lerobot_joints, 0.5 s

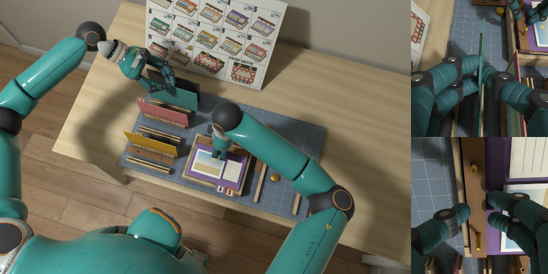R joints 75 40 -62 100 -104 95 71, 440 -81 890, 0 -1 -100, -100 -2 0, 16, tips 0 -17 145, 12 16 146, -12 15 147. L joints 63 53 -40 80 115 -71 29, 539 115 991, 2 -79 -61, -100 -1 -1, 0, tips 0 8 144, 12 -5 146, -12 -5 146. Torso joints 479. Base. Camera 164 -121 1839, 29 10 -95, 31 -95 0
{"right_j1.pos": 75.0, "right_j2.pos": 39.9, "right_j3.pos": -61.6, "right_j4.pos": 100.2, "right_j5.pos": -104.1, "right_j6.pos": 95.4, "right_j7.pos": 70.9, "right_grip.pos": 12, "right_thumb_x.pos": 0.0, "right_thumb_y.pos": -17.1, "right_thumb_z.pos": 145.0, "right_index_x.pos": 11.5, "right_index_y.pos": 15.9, "right_index_z.pos": 146.2, "right_middle_x.pos": -11.5, "right_middle_y.pos": 15.4, "right_middle_z.pos": 146.6, "left_j1.pos": 63.0, "left_j2.pos": 52.7, "left_j3.pos": -40.2, "left_j4.pos": 80.2, "left_j5.pos": 114.7, "left_j6.pos": -70.9, "left_j7.pos": 29.1, "left_grip.pos": 0, "left_thumb_x.pos": 0.0, "left_thumb_y.pos": 7.9, "left_thumb_z.pos": 144.3, "left_index_x.pos": 11.5, "left_index_y.pos": -5.2, "left_index_z.pos": 145.7, "left_middle_x.pos": -11.5, "left_middle_y.pos": -4.6, "left_middle_z.pos": 145.9, "t1.pos": 479.4, "forward.pos": 0.0, "left.pos": 0.0, "turn_left.pos": 0.0}

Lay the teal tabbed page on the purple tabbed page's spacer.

{"right_j1.pos": 74.1, "right_j2.pos": 51.0, "right_j3.pos": -58.3, "right_j4.pos": 113.9, "right_j5.pos": -108.4, "right_j6.pos": 93.8, "right_j7.pos": 72.0, "right_grip.pos": 15, "right_thumb_x.pos": 0.0, "right_thumb_y.pos": -19.2, "right_thumb_z.pos": 145.2, "right_index_x.pos": 11.5, "right_index_y.pos": 17.3, "right_index_z.pos": 146.2, "right_middle_x.pos": -11.5, "right_middle_y.pos": 17.6, "right_middle_z.pos": 146.7, "left_j1.pos": 73.7, "left_j2.pos": 46.5, "left_j3.pos": -44.5, "left_j4.pos": 84.5, "left_j5.pos": 108.5, "left_j6.pos": -65.4, "left_j7.pos": 42.8, "left_grip.pos": 0, "left_thumb_x.pos": 0.0, "left_thumb_y.pos": -15.2, "left_thumb_z.pos": 129.6, "left_index_x.pos": 11.5, "left_index_y.pos": 12.7, "left_index_z.pos": 135.8, "left_middle_x.pos": -11.5, "left_middle_y.pos": 14.4, "left_middle_z.pos": 134.9, "t1.pos": 479.7, "forward.pos": 0.0, "left.pos": -0.2, "turn_left.pos": 0.0}
